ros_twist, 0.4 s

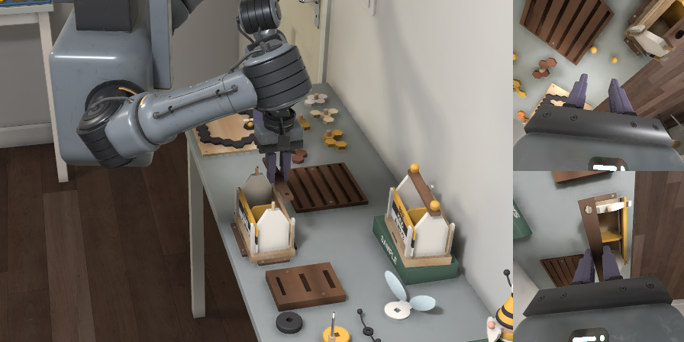R 348 -36 169, 1 0 -100, -96 -28 -1, 19. L 326 161 172, 0 0 -100, -71 -71 0, 40. Base. Camera 309 -1598 1165, 0 85 -53, 100 2 2

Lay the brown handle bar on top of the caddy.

right_twist: {linear: {x: -0.052, y: -0.004, z: 0.003}, angular: {x: -0.01, y: -0.02, z: -0.05}}
right_gripper: {position: 0.000}
left_twist: {linear: {x: -0.001, y: 0.000, z: 0.002}, angular: {x: 0.00, y: 0.00, z: 0.00}}
left_gripper: {position: 0.040}
cmd_vel: {linear: {x: 0.000, y: 0.000}, angular: {z: 0.000}}
